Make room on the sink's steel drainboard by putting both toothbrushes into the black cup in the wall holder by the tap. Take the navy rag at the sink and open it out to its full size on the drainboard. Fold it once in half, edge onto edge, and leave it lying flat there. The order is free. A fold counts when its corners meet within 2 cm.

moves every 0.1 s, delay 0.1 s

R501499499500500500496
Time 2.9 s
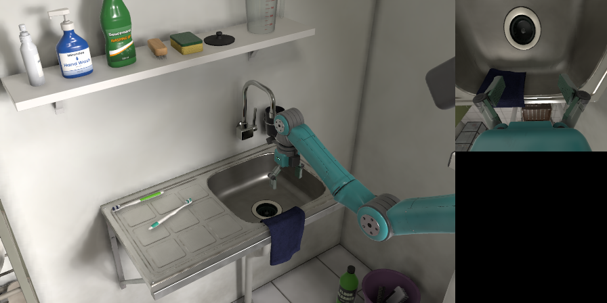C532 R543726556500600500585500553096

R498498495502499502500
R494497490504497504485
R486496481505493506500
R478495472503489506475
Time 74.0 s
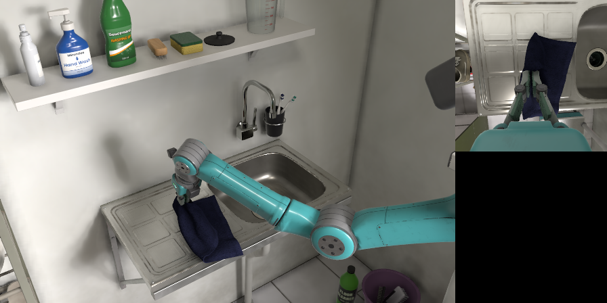C532 R461705511482590541585493553003

hold
R498500497502500501500
R493502495504499502500
R486507490506499503500
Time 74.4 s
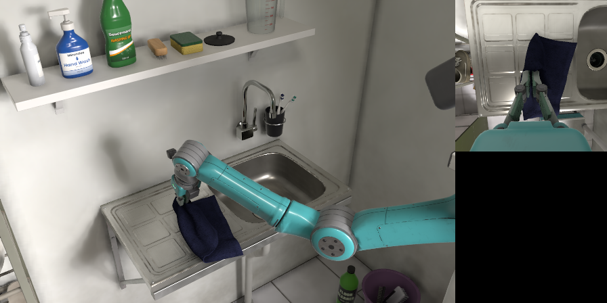C532 R460705510481589542585493553003

R480510487508499504500
R476514485509499505500
R474516484509499506500
R476519485507499505500
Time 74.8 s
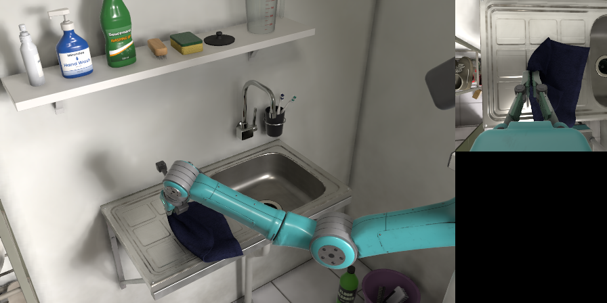C532 R451711505476582552584492553003

R479520487505500503500
R481520489503500502500
R483519490
R486517491501499501500
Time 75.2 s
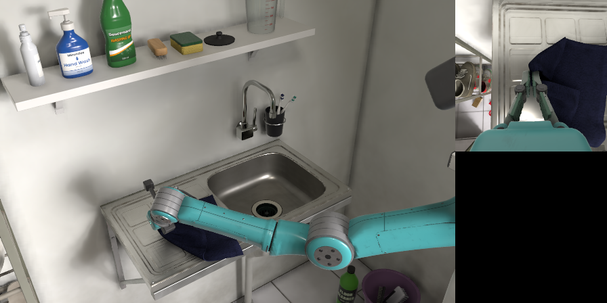C532 R441721500472577557585491553003

R488514492
R492510494501500501500
R496505497501500501525
R499501498500500500500
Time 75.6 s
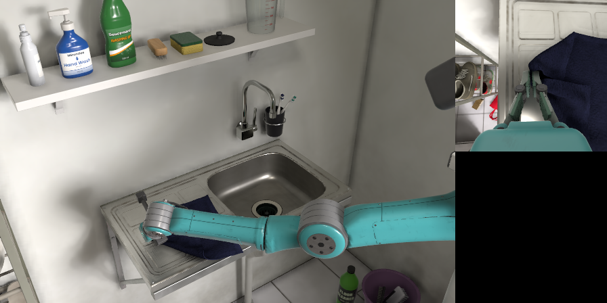C532 R436727497471576558584491553003

hold
hold
hold
R502498500
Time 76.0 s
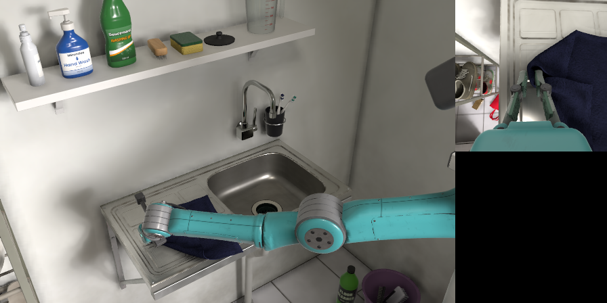C532 R435728497472576558584491553023

R502497500
R504492499
R506485497
R509476494
